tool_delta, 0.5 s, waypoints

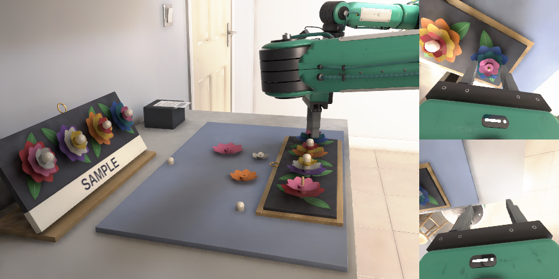R 386 252 1313, 0 100 0, 29 0 96, 72. L 281 348 1078, 0 100 -1, 4 1 100, 50. Base. Camera 418, -1 33 95, 100 2 0

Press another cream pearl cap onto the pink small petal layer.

R500500500 L517495478499500501479 B500500500
